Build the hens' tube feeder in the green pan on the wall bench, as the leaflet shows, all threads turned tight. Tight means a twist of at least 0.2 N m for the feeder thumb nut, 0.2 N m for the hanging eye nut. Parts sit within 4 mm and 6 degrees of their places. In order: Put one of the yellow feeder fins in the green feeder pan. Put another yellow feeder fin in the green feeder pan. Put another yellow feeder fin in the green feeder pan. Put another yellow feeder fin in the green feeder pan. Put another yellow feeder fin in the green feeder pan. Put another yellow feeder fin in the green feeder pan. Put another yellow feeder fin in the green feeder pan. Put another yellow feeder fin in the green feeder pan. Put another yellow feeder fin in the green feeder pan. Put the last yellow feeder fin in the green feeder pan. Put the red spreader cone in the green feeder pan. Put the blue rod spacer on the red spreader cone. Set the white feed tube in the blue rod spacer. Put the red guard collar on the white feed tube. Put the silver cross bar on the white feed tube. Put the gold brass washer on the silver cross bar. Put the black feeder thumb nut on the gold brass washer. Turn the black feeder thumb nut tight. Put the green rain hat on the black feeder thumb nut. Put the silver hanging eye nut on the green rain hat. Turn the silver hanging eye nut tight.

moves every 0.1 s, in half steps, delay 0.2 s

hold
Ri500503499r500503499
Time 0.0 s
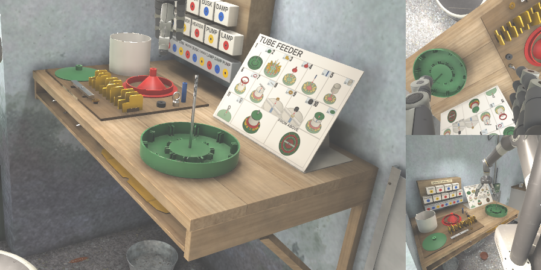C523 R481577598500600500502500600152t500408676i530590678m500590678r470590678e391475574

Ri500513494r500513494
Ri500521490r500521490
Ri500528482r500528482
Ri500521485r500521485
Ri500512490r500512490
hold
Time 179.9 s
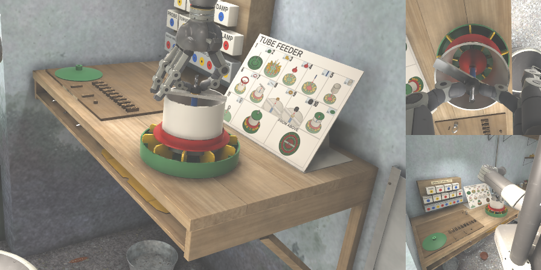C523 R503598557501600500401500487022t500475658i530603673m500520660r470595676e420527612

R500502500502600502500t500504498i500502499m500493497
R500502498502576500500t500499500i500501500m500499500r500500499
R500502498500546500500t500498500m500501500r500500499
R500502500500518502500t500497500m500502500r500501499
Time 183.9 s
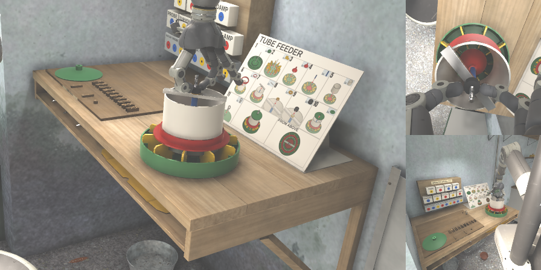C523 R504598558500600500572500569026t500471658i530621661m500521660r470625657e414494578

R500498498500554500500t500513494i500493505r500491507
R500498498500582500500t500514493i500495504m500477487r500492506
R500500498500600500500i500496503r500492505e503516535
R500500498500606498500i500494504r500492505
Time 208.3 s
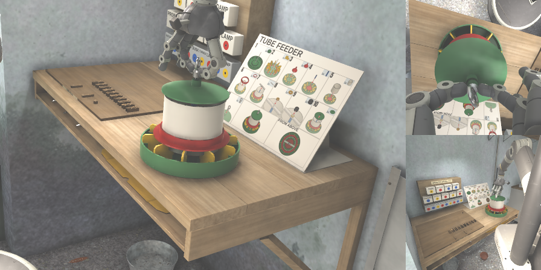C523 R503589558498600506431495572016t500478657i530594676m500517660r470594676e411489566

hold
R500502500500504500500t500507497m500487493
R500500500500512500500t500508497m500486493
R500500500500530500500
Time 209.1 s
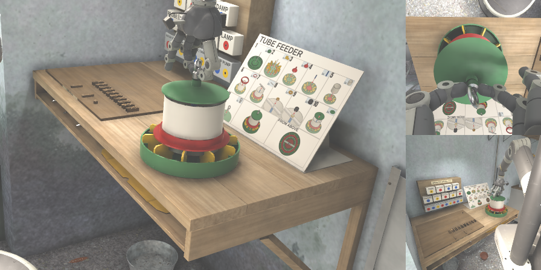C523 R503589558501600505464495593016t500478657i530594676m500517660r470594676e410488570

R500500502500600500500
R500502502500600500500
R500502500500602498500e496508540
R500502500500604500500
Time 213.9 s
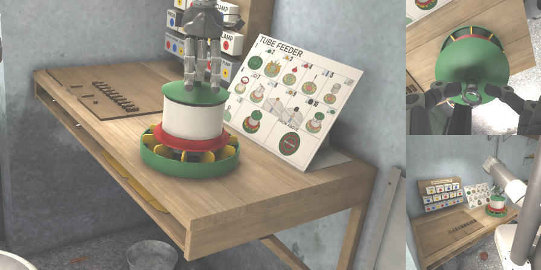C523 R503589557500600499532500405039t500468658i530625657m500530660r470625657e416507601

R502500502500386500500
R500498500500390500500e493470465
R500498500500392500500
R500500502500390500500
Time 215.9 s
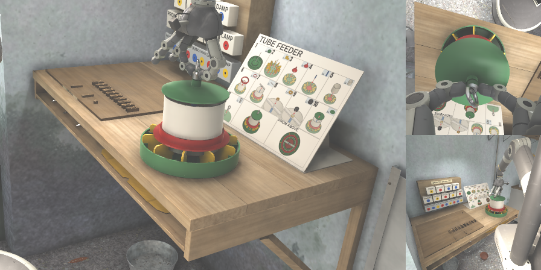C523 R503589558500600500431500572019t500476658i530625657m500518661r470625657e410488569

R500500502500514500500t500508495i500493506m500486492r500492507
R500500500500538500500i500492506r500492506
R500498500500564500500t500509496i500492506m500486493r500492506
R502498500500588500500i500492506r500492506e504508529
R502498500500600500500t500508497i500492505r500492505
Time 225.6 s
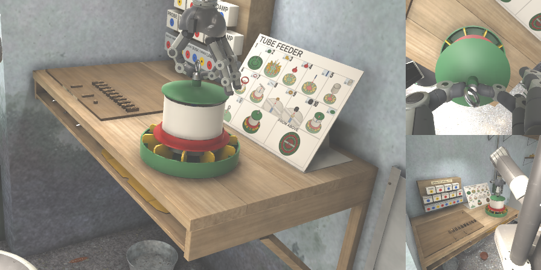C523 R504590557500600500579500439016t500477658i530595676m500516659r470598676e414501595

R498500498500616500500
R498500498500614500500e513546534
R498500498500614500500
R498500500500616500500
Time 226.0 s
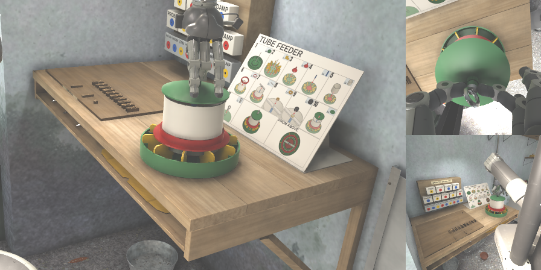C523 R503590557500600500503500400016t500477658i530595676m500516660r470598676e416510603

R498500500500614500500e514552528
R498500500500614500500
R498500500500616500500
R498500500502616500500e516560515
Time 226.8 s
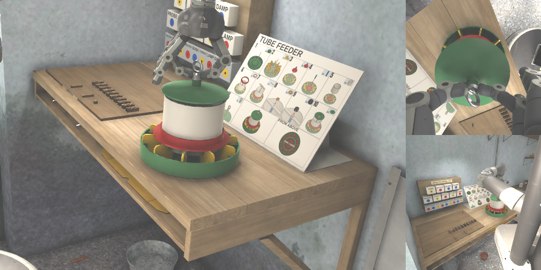C523 R503590558500600500402500520016t500478658i530595676m500517660r470598676e422534613

R502500500502576500500t500499500m500499500r500501500
R502500500500546500500t500498500m500501500r500501500
Rt500497500m500502500
Rt500496500m500503499
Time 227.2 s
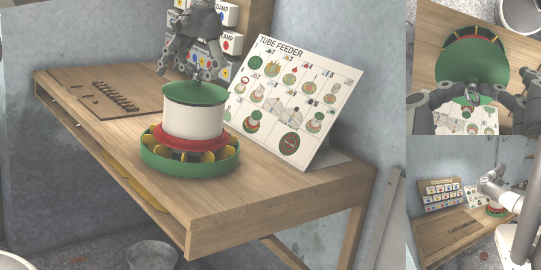C523 R503590558501600500430501572019t500476658i530595676m500518661r470598675e424544613

Rt500491500i500510495m500510500r500509495
Rt500492500i500517491m500511499r500514491
Rt500495500i500517490m500508500r500515491
Ri500516490r500514490
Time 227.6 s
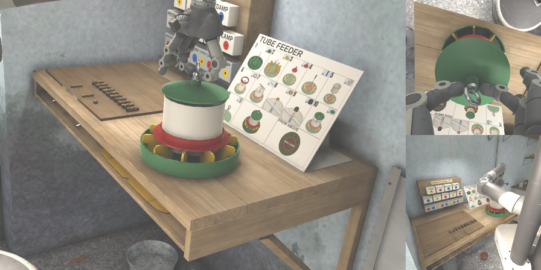C523 R503590558500600500431500572033t500470658i530603673m500526660r470604672e424544613

R498500500500498500500i500512491r500514489
R498500500500480500500i500511491r500511491
R500500500500456500500i500508493
R500500498500428500500
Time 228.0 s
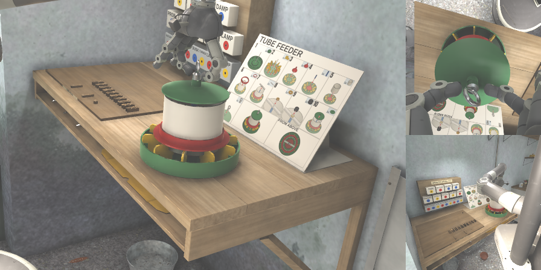C523 R503590558500600500426500567038t500468657i530620661m500529660r470621660e424543613

R499500496500406500500r500501499
R498498498500398500500
R500498498500394500500
R500500498498394500500e490452488
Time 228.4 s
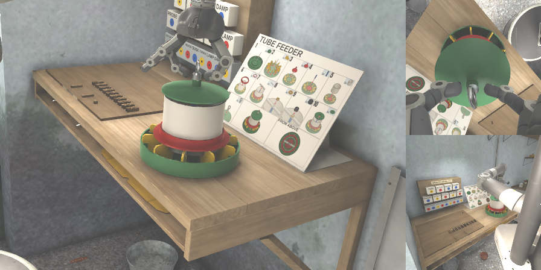C523 R503590557500600501400500507038t500468658i530624657m500529660r470624657e421532612

R500500498498396500500
R500500500500396500500
R500498498500396500500e489452480
R500498498500396500500
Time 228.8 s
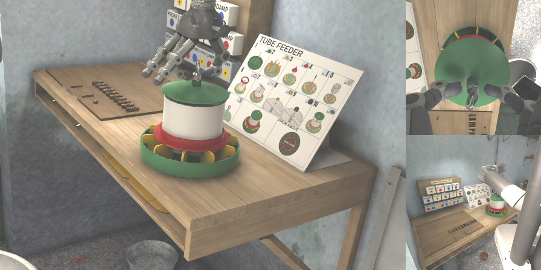C523 R503590557500600500428500431038t500468658i530624657m500529660r470624657e419520609

R502498500500394500500
R502498500500394498500e490460474
R502500500500396498500
R502500500500396500500
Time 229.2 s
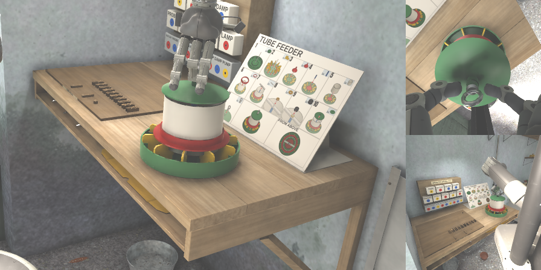C523 R503590557500600500502500400038t500468658i530624657m500529660r470624657e417510603

R500498500500396500500t500504500m500497500
R500498500500396500500t500506500m500495500e490468470
R500498500500394500500t500505500
R502494502500396500500t500504500m500495500
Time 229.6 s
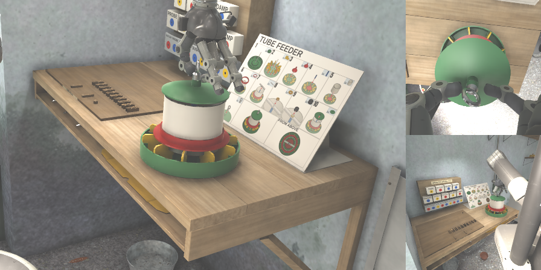C523 R503590557500600500575500433034t500470658i530624657m500527660r470624657e415502596

R500486500500398500500t500503500m500495500e490472470
R500480498500416500500m500495500
R500478500500440500500t500503500m500495500
R500486500500468500500t500503500m500495500
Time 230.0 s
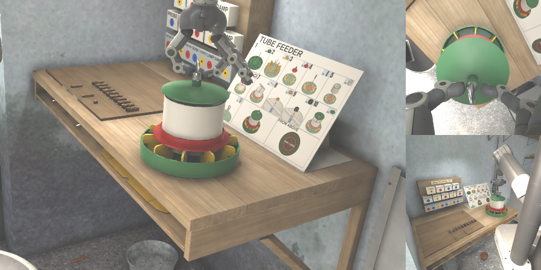C523 R504587557500600500600500503024t500474658i530624657m500521660r470624657e413496588

Rt500504500m500495500
R500500500500520500500t500504500m500495500
R500500500500546500500t500504500m500495500
R498500500500572500500t500504499m500495500
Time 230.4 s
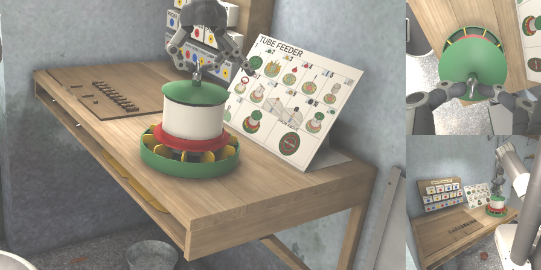C523 R504585557500600500599500511015t500477658i530624657m500516660r470624657e412495587

R498500498500594500500t500505499m500495500e505524533
R498502500500604500500m500495500
R498502500500604500500t500504500m500499500
R498500500500604500500t500502499i500500501m500496498e509530536
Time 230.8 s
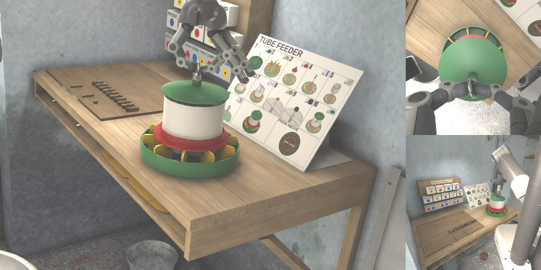C523 R503585557500600500585500447007t500481658i530624657m500512661r470624657e413499593

R498500500500604500500t500507495i500494505m500487491r500495505
R498502500500604500500t500512492i500493506m500479485r500493506
R498500500500606500500t500514491i500490508m500476483r500493506e511542532
R500498502500606500500t500514493i500493505m500479486r500492506
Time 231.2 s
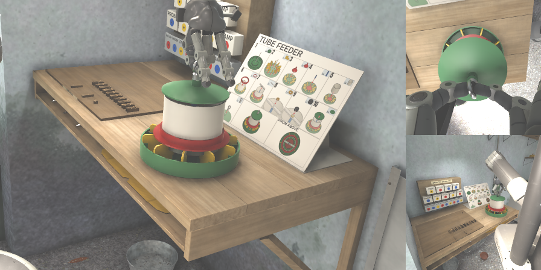C523 R503586557500600500519500402001t500484657i530618663m500508659r470621660e415506601

R501498504500604500500t500514492i500496503m500479486r500492506
R502498502500604500500i500498501m500478486r500492506e514548526
R502500502500604500500m500477485r500492505
R502500502500604500500i500501499r500492505
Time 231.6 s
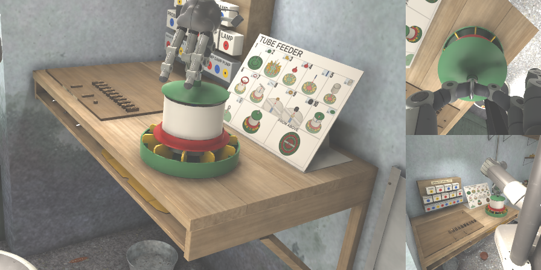C523 R502585557500600500441500419000t500485658i530608671m500508660r470612667e417516608

R504500501500604500500r500493504e516554513
R504500501500604502500r500492504
R504500501500604502500
R504500499502606500500i500504497m500477484r500494503e518556503
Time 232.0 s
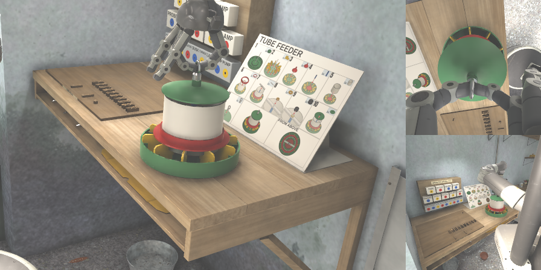C523 R502585558500600500401500487000t500485658i530604673m500508660r470603672e420528612

R504500499500602500500t500513491r500494503
R504502499500584500500
R505502497500562500500
R503502496502536500500
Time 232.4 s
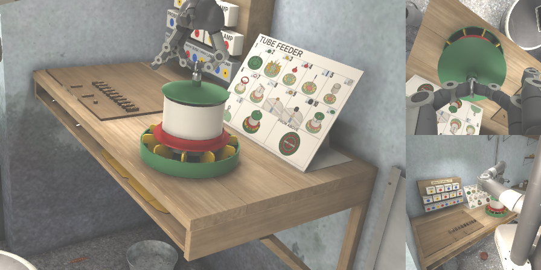C523 R503585558500600500418501557001t500485658i530602674m500509661r470596676e423539613

Rm500475481
R501504496500504502500
hold
hold
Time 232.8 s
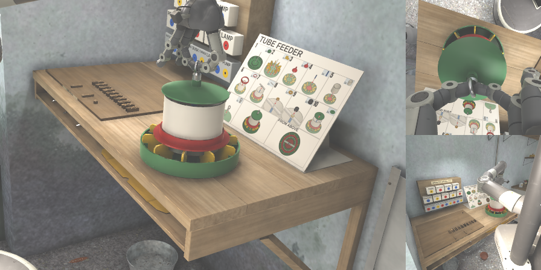C523 R503585558500600500428500569003t500485658i530602674m500510662r470595676e424541612

R501504496500524500500
R501504496500544500500
R501504496500532500500
hold
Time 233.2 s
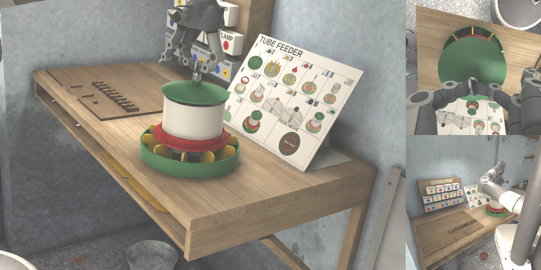C523 R503585559500600500440501580004t500484658i530602674m500511663r470595676e425543612

Rm500473479
hold
Rt500511493i500505497m500479485
R499502496502492502500t500504498i500502499m500492496
R499502496502482502500t500499500i500501500m500501500
R499502496500488500500t500498500m500502500
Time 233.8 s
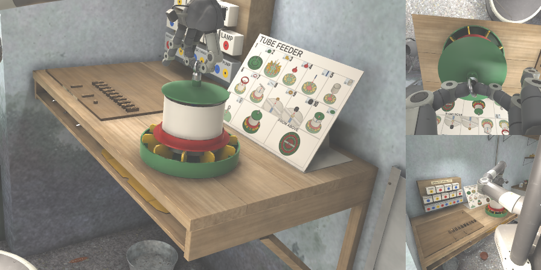C523 R503585559500600500442500581004t500484658i530602674m500511663r470595676e425543612

R499498496t500499500m500501500
R500480498t500498500i500499501m500502500
R498460498t500494500i500507496m500508499r500510495
R488448498t500487501i500512492m500515497r500517491
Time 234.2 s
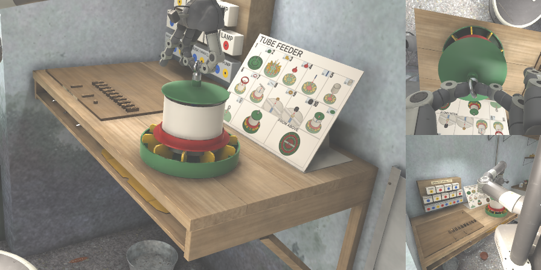C523 R503585558500600500436500577006t500483658i530602674m500513663r470595676e424541612

R476446500t500490501i500513491m500514497r500517490
R447442502t500494500i500516488m500508499r500516489
R425444503m500501500r500512491e458454538
R431454502i500509492r500512491
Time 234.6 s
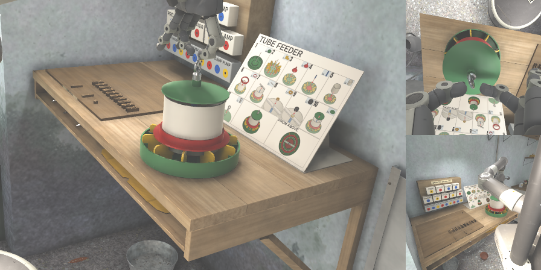C523 R499573558500600500436500577029t500473659i530613667m500526660r470611668e420531614

R451470501
R476486498r500504496
R492496499i500505496
Rr500503497
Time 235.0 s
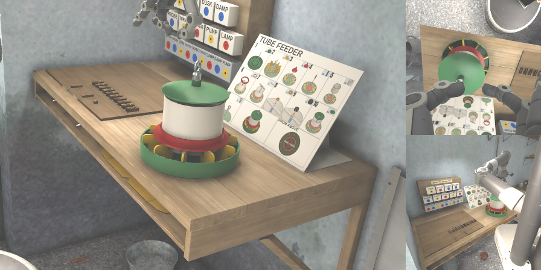C523 R486564558501600500436501577029t500473658i530621660m500525660r470623658e414525619

Ri500504496r500503497
Ri500501499r500503497
Rr500503497
R502500502r500503497
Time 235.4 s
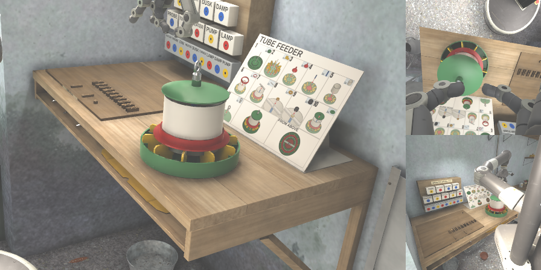C523 R486564558500600500436500577029t500473658i530625657m500525660r470621660e414525619

Rr500503497
hold
Rr500503497
Rr500503497
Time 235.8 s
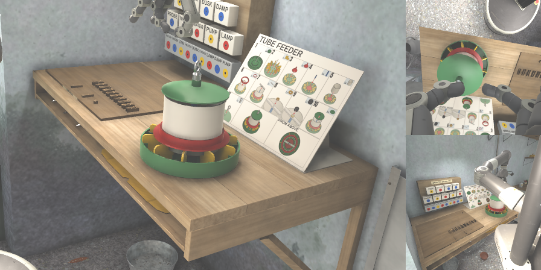C523 R486564558500600500436500577029t500473658i530625657m500525660r470618663e414525619

Rr500503497
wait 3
Rr500506495
hold
hold
Rr500505496
Rr500505496
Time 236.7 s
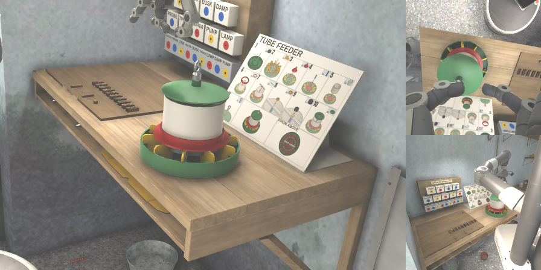C523 R486564558500600500436500577029t500473658i530625657m500525660r470618663e414525619

Rr500505496
Rr500504496
Rr500503497
hold
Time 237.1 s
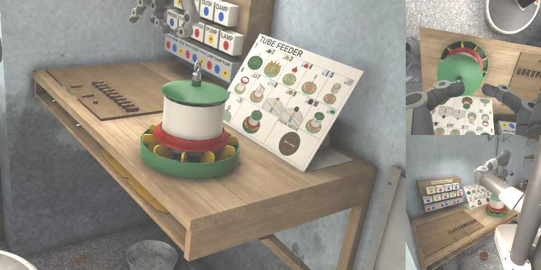C523 R486564558500600500436500577029t500473658i530625657m500525660r470622659e414525619

hold
hold
hold
hold
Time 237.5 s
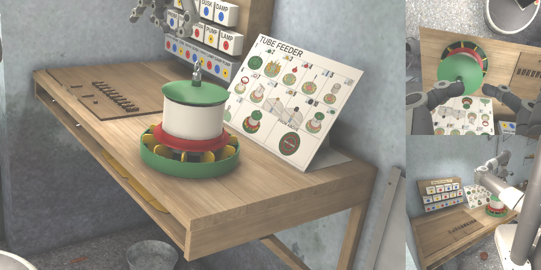C523 R486564558500600500436500577029t500473658i530625657m500525660r470623659e414525619

done
